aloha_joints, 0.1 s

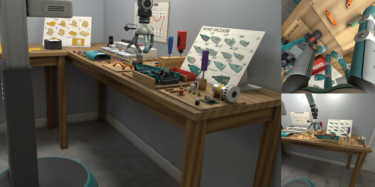R joints 10 43 107 0 30 -10, 558 -89 970, 0 0 -100, 100 0 0, 16, tips 0 -16 146, 110 -36 132, 9 13 146, -9 13 146, -112 -36 129. Torso joints 856. Base. Camera -225 -1512 1179, 46 84 -27, 88 -47 4
[0.179, 0.754, 1.866, 0.003, 0.525, -0.181, 0.10, 0.000, -0.016, 0.146, 0.110, -0.036, 0.132, 0.009, 0.013, 0.146, -0.009, 0.013, 0.146, -0.112, -0.036, 0.129, 0.856, 0.000, 0.000, 0.000]

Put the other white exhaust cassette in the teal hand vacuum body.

[0.074, 0.747, 1.888, 0.012, 0.510, -0.084, 0.10, 0.000, -0.015, 0.146, 0.114, -0.037, 0.128, 0.009, 0.013, 0.146, -0.009, 0.013, 0.146, -0.112, -0.037, 0.130, 0.856, 0.000, 0.000, 0.000]
